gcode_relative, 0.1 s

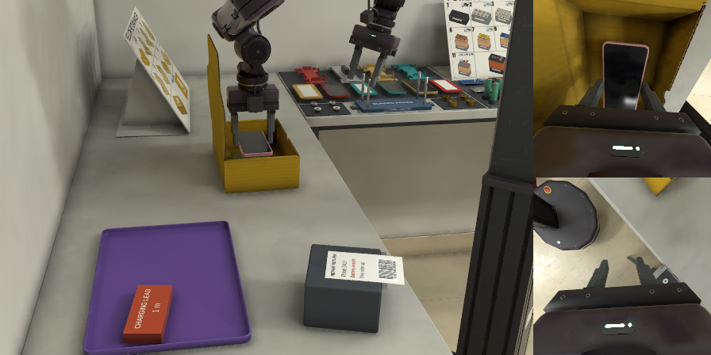R 354 -255 159, 15 27 -95, 98 4 17, 49. L 467 59 71, 0 1 -100, -71 -70 0, 67. Base. Camera -322 1165 594, 51 -75 -42, -83 -56 0

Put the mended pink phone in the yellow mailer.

T2 G91 G1 X-0.1 Y0.2 Z-11.4 A0.0 B0.0 C0.0 S51.8
